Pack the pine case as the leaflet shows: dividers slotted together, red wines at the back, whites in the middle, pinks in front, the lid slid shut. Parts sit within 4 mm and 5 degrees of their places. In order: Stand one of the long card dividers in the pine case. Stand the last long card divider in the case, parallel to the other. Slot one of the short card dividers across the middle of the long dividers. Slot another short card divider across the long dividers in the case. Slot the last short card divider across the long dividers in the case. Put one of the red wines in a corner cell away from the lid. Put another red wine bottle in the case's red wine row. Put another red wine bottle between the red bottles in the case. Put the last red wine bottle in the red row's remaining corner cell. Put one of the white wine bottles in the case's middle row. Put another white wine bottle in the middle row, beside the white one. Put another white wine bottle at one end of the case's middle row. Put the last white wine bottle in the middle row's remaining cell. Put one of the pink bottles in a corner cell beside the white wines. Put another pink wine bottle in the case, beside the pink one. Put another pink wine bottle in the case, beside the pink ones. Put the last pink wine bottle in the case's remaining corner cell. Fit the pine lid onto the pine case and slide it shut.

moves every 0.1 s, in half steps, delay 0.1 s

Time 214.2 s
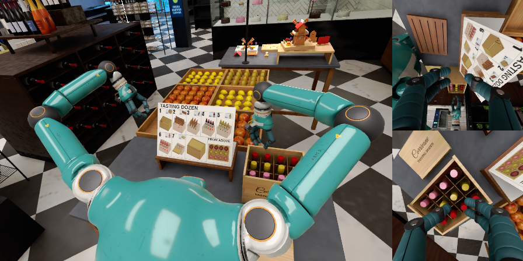C538 R555646406505600496440506579025t500479645i512521647m488521647e588581345 L430620445547587484531500595026t500522646i512479647m488479647e362585393

R510478513505430507500
R513474514505430507500
R513474514503430507500e503500497
R511476515501430508500
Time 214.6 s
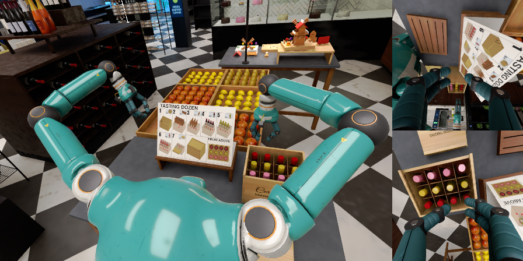C538 R557640410501600501407500538025t500479645i512521647m488521647e590583343 L431620445547587484531500595026t500522646i512479647m488479647e362585393

R511476515501430508500
R511476515499430507500
R511476515499430507500
R512476517499430507500
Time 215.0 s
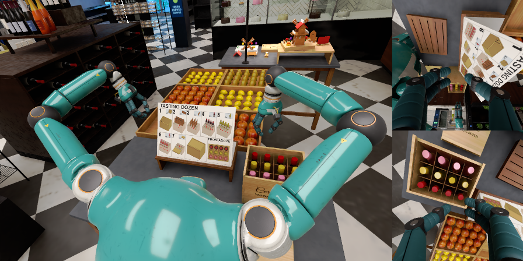C538 R559635413495600500401495486025t500479645i512521647m488521647e591584344 L431620445547587484531500595026t500522646i512479647m488479647e362585393

R512476517497430508500e484500524
R509476516494430507500
R509474516496430506500
R509476516496430506500
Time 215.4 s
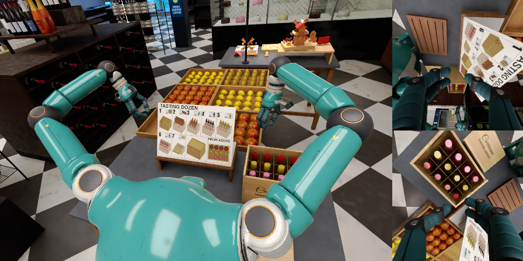C538 R561629416491599493422489438025t500479645i512521647m488521647e587585349 L431620445547587484531500595026t500522646i512479647m488479647e362585393

R511476515493432505500
R508480514494440502500
R505484511496452502500e474492525
R503490507498470501500
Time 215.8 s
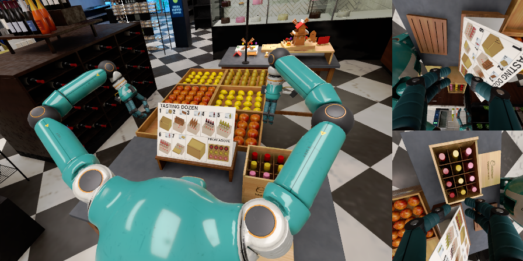C538 R564624420493599484463483409025t500479645i512521647m488521647e580586358 L431620445547587484531500595026t500522646i512479647m488479647e362585393

R503494503498486501500
hold
hold
hold
B497500500
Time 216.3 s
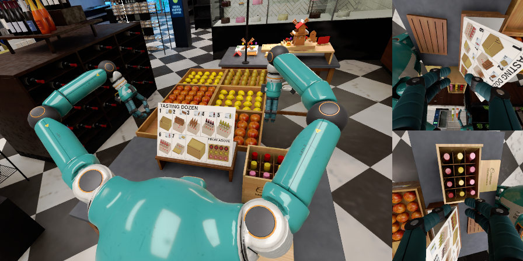C538 R564623420494598483469482407025t500479645i512521647m488521647e579585359 L431620445547587484531500595026t500522646i512479647m488479647e362585393

B487499500
B474497500
B461496500
B451495500
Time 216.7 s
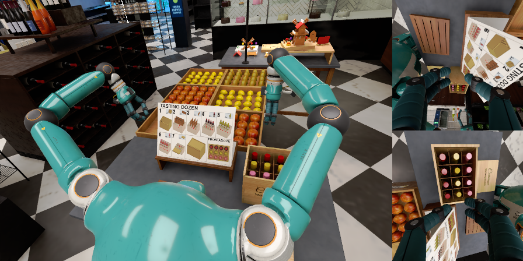C538 R562624411494598483469482407025t500479645i512521647m488521647e577585349 L428620436547587484531501595026t500522646i512479647m488479647e359585383

B444494500
B440494501
R500502500 B439494501
B442494500
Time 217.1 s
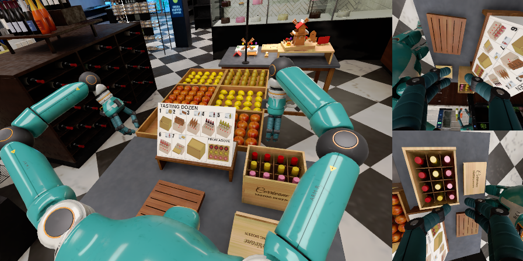C538 R556623385494598483469482407025t500479645i512521647m488521647e571585324 L422620409547587484531500595026t500522646i512479647m488479647e353585358

B447494500
B456495500
B467497500
B480498500
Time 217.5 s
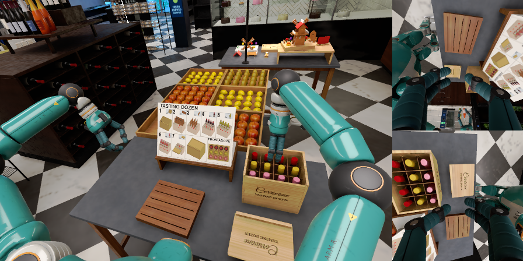C538 R552623366494598484469483407025t500479645i512521647m488521647e567585307 L418619390547587485531500595026t500522646i512479647m488479647e350585341

hold
hold
hold
hold
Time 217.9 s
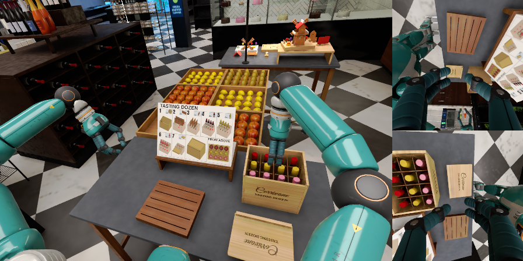C538 R551624364494598483469482407025t500479645i512521647m488521647e566585302 L418620388547587484531500595026t500522646i512479647m488479647e349585336

hold
hold
hold
hold
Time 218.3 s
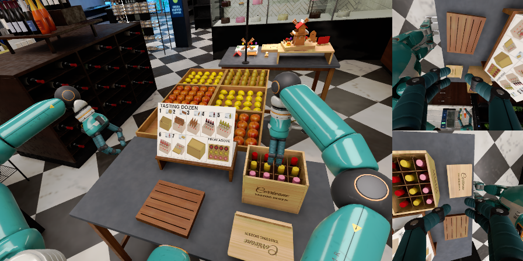C538 R551623363494598483469482407025t500479645i512521647m488521647e566585302 L417620388547587484531500595026t500522646i512479647m488479647e349585336

hold
hold
R499530498
R500564500
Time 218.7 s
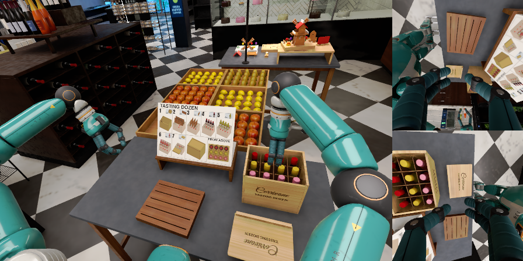C538 R551624364494598484469483407025t500479645i512521647m488521647e566585302 L417620388547587484531500595026t500522646i512479647m488479647e349585336

R502596499
R500610500e525544493
R499620498e524546494 L500500500
R499622498e519550498
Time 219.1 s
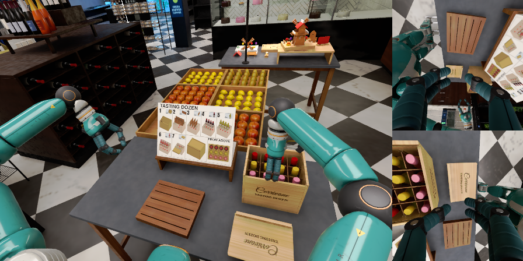C538 R551646363494598483469482407025t500479645i512521647m488521647e571594301 L418620388547587484531500595026t500522646i512479647m488479647e349585336

R501624497e515554500
R500620500502500499500e510554502
R499620498e507556506
R499622498e503558507
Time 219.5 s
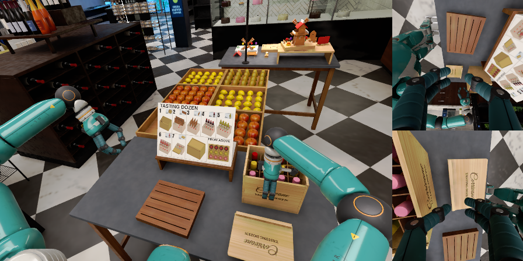C538 R551676363494598483469482407025t500479645i512521647m488521647e575608302 L418620388547587484531500595026t500522646i512479647m488479647e349585336

R499622498e497560508
R499614498e493558509
R501594497
R501572497
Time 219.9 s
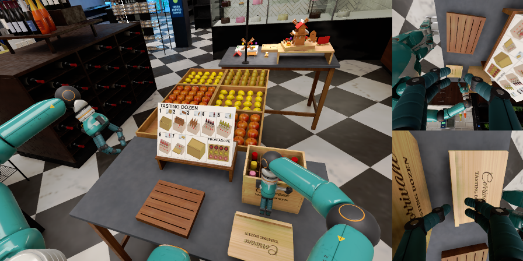C538 R551700363494598483469482407025t500479645i512521647m488521647e573621304 L418620388547587484531500595026t500522646i512479647m488479647e349585336

R500536500
R500512500
hold
hold
R497520497t500496501i500503500m500503500
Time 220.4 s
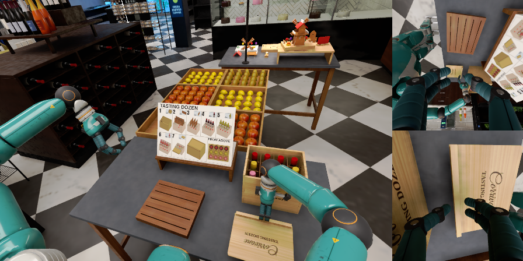C538 R551705363494598484469483407025t500479645i512521647m488521647e573624304 L418620388547587484531500595026t500522646i512479647m488479647e349585336

R495542493
R495550493t500497500
R499544498
R500526500
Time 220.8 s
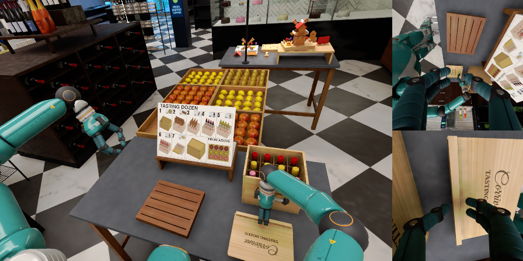C538 R550712362494598484469483407031t500475646i512523647m488524647e572628304 L418620388547587484531500595026t500522646i512479647m488479647e349585336

R500510500
hold
hold
Rt500504500i500496500m500495500
Ri500495500m500494500
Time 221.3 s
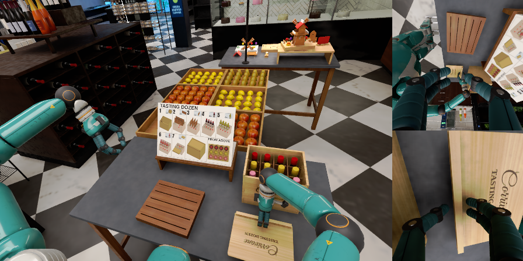C538 R550716362494598484469483407032t500475645i512524647m488524647e571630305 L418620388547587484531500595026t500522646i512479647m488479647e349585336

Rt500504500i500495500
Rt500504500i500495500m500494500
Rt500504500i500495500m500494500
Rt500504500i500495500m500494500
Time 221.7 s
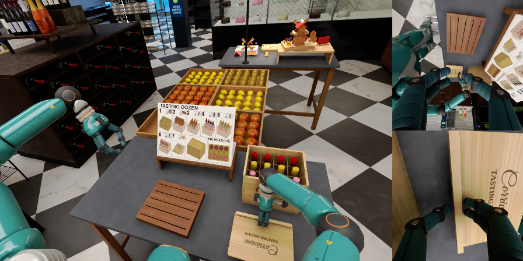C538 R550716362494598484469483407021t500480645i512518647m488518647e571630305 L418620388547587484531500595026t500522646i512479647m488479647e349585336

Rt500504500i500495500m500494499
Rt500504500i500495500m500493499
Rt500504500i500495500m500493499
Rt500499500i500499500m500497500
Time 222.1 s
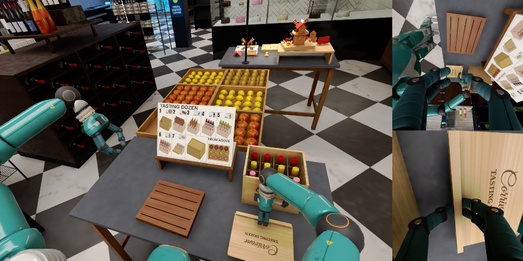C538 R550715362494598484469483407012t500484646i512513647m488513647e571630305 L418620388547587484531500595026t500522646i512479647m488479647e349585336

Rt500509496i500492497m500493497
Rt500519491i500484493m500485493
R500500500t500527485i500479489m500479489
R495482493t500525486i500480490m500480490
R491460489499502498500t500525486i500480490e512466493
R491442489500508500500m500480490
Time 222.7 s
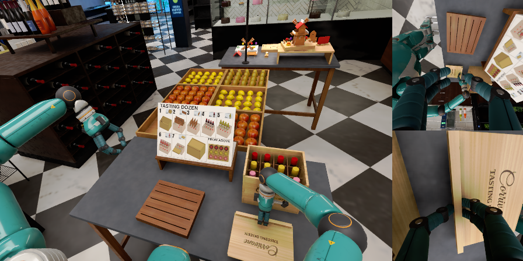C538 R549713361494598484469483407008t500487644i512512646m488512646e572629304 L418620388547587484531500595026t500522646i512479647m488479647e349585336

R494432487500520500500t500524487i500479490
R503418486500536500500
R508408483498552501500
R510406483498562501500e527444462
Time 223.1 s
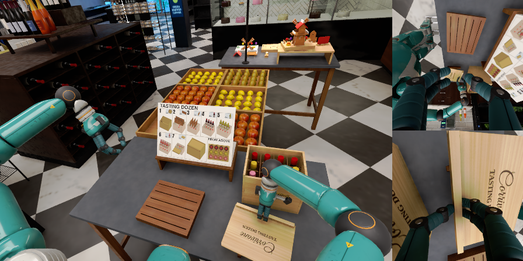C538 R549694357491599486445483418008t500487644i512512646m488512646e579617298 L418620388547587484531500595026t500522646i512479647m488479647e349585336

R509406481498566501500e524440459
R509406481498566501500
R509410481498568501500
R508414479498568501500
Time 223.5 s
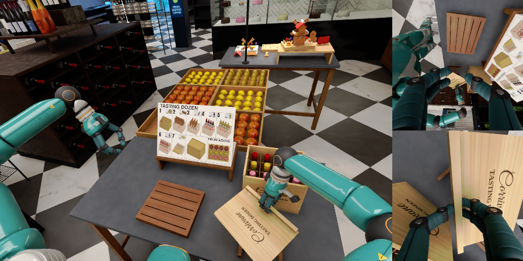C538 R551676354485599491416483449008t500487644i512512646m488512646e583607290 L417620388547587484531500595026t500522646i512479647m488479647e349585336

R508414479498568501500
R508416479500568500500e511454456
R508418477500568500500e509454455
R506426473498566501500e507462456
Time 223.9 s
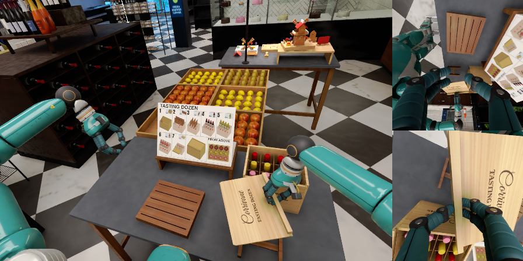C538 R553656348483599501402483504008t500487644i512512646m488512646e587595277 L418620388547587484531500595026t500522646i512479647m488479647e349585336

R505434472498566501500e506468454
R501456462498568501500e508476449
R496480451499568503500e510482441
R495502448499566503500
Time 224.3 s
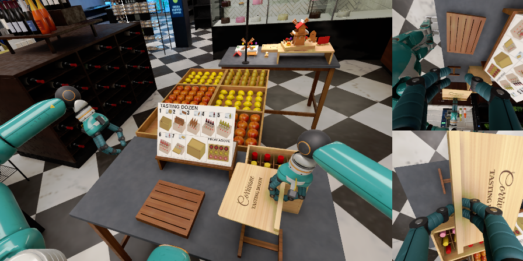C538 R553646342485599508413483546008t500487644i512512646m488512646e588590269 L418620388547587484531500595026t500522646i512479647m488479647e349585336

R494514450501568502500
R495526463500568500500
R496532476498568501500
R497534484499568503500
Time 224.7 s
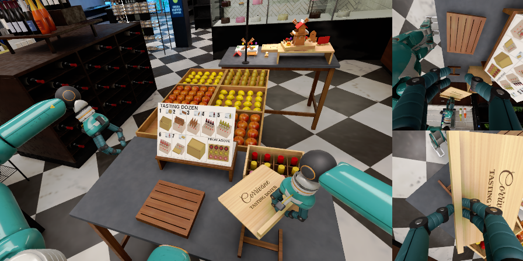C538 R552650332490598514447482583008t500487644i512512646m488512646e591589257 L418620388547587484531500595026t500522646i512479647m488479647e349585336

R498534490501566502500
R497536493500564500500
R498536494500558500500
R498534496502546499500
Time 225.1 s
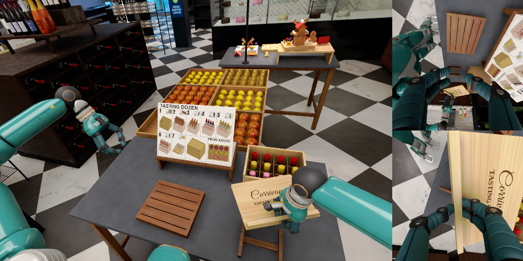C538 R552659330498598517497483598008t500487644i512512646m488512646e591591256 L418620388547587484531500595026t500522646i512479647m488479647e349585336

R498530496502534499500e499500507
R498526496500520500500
R499518498501510502500t500523488i500478489m500479490
hold
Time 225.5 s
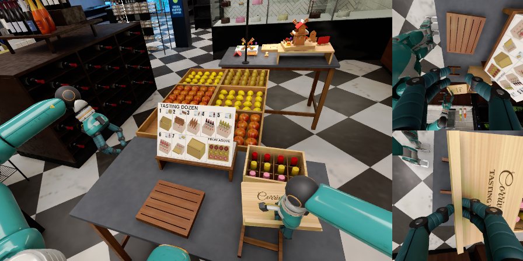C538 R552665330500598518515482597008t500487644i512512646m488512646e591592258 L417620388547587484531500595026t500522646i512479647m488479647e349585336

hold
R500498500502500499500
hold
hold
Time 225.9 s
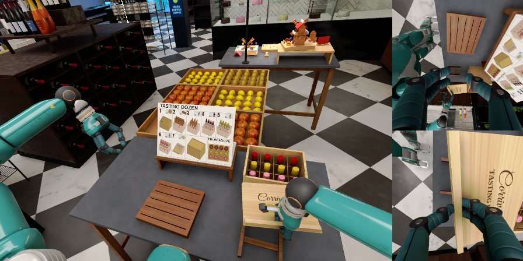C538 R552665330501598518515482597008t500487644i512512646m488512646e591592258 L418620388547587484531500595026t500522646i512479647m488479647e349585336

R504500509503500501500
R507502517505500502500
R507506517504500505500
R506508515
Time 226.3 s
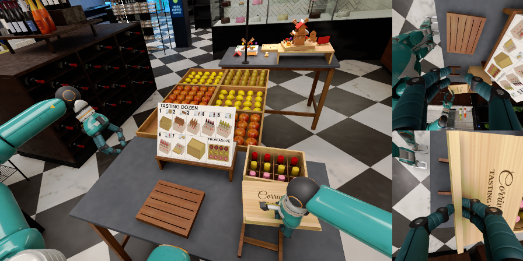C538 R553666332499598520516480597008t500487644i512512646m488512646e592593258 L418620388547587484531500595026t500522646i512479647m488479647e349585336

R504512509503500503500
R502514506503500501500
R502510506500504500500
R501502513500508500500
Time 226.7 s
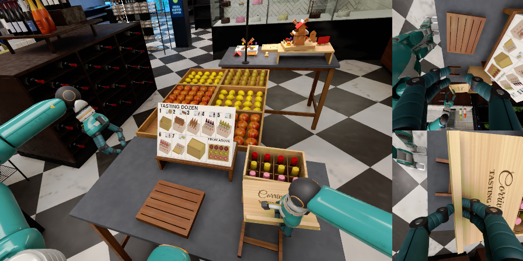C538 R554669334498598521517480596008t500487644i512512646m488512646e592594259 L418620388547587484531500595026t500522646i512479647m488479647e349585336

R497498519500510500500
R492500523500510500500
R494502516499508498500
R496506506498502494500
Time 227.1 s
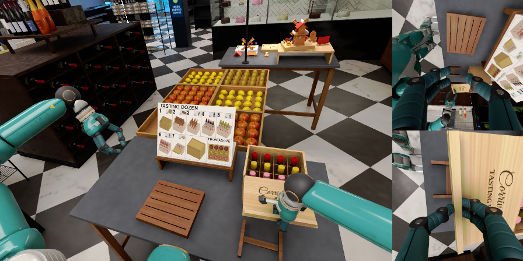C538 R553669338499598520524480595008t500487644i512512646m488512646e591594264 L418620388547587484531500595026t500522646i512479647m488479647e349585336

R498506501496500495500
R499504503497500497500
R497502508497504499500
R494502511498506501500
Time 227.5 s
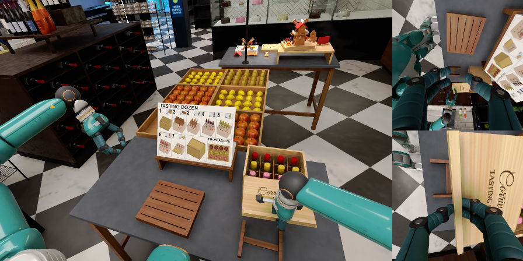C538 R552670339502598518524482596008t500487644i512512646m488512646e590594267 L418620388547587484531500595026t500522646i512479647m488479647e349585336

R495500509500504500500
hold
hold
hold
R497502514501504502500
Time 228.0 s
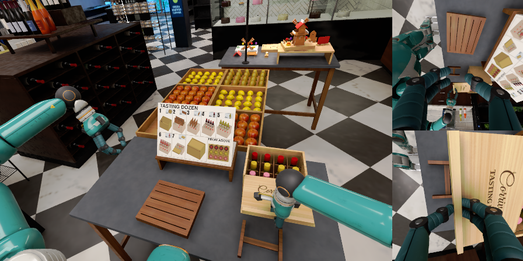C538 R552670340503598518526482595008t500487644i512512646m488512646e590594269 L418620388547587484531500595026t500522646i512479647m488479647e349585336

R497504529503508501500
R505504541e489498531
R512504549504502498500
R518504557
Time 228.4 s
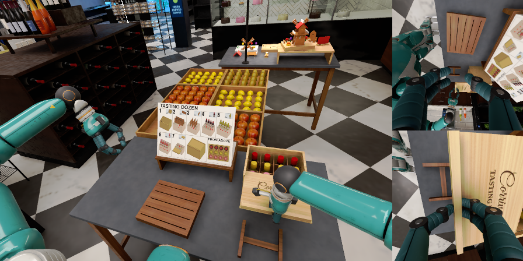C538 R552671347503598519530481594008t500487644i512512646m488512646e588594275 L418620388547587484531500595026t500522646i512479647m488479647e349585336

R521504565
R523502573
R524502577
R524502577502500499500
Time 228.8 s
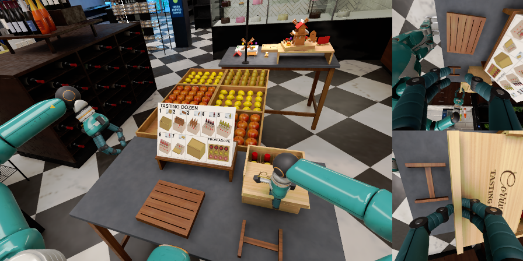C538 R557671362504598519530480593008t500486644i512511646m488511646e584598286 L418620388547587484531500595026t500522646i512479647m488479647e349585336

R525502572e475512548
R522502560e476508541
R517502549
R511502535
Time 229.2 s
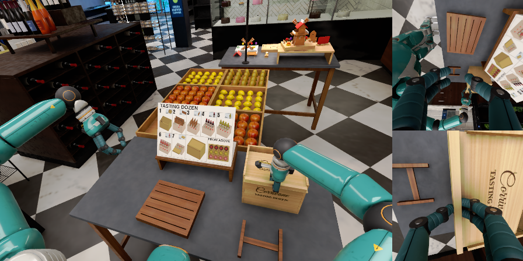C538 R561671375504598520530480593008t500486644i512511646m488511646e580600293 L418620388547587484531500595026t500522646i512479647m488479647e349585336

R507502521
R505502511503500501500
hold
hold
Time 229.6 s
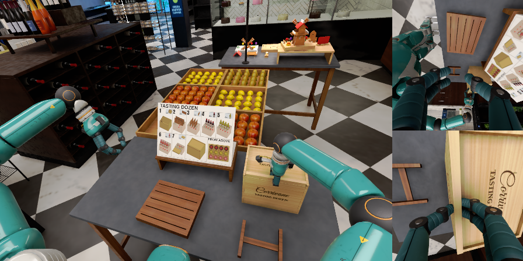C538 R563671381504598521530479593008t500486644i512511646m488511646e577601297 L417620388547587484531500595026t500522646i512479647m488479647e349585336

hold
R500502500500500500500t500512495i500489495m500489496
Rt500501500i500499500m500499500
Rt500499500i500501500m500501500
Rt500498500i500503500m500503500
Rt500497500i500504500m500504500
Rt500492500i500510500m500510500
Rt500487500i500515500m500515500
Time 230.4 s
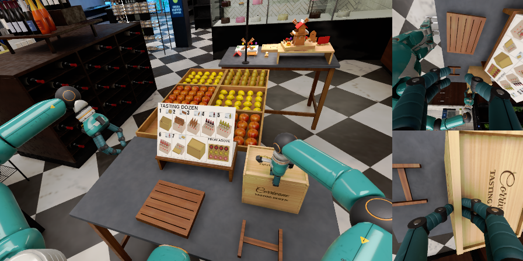C538 R563671381504598521530479593015t500483645i512515647m488514646e577601297 L418620388547587484531500595026t500522646i512479647m488479647e349585336

Rt500491500m500516500
Rt500496500i500506500m500508500
Ri500501500m500501500
R499484498
